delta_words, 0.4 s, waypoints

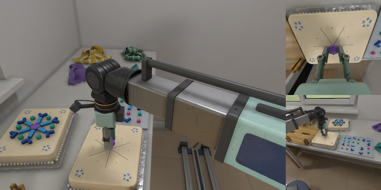R -89 449 430, 0 100 0, 8 0 100, 29. Base. Camera 538, 2 54 84, 100 -3 0

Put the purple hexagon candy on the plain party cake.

R right 1 down 16 near 1 close 3 B500500500
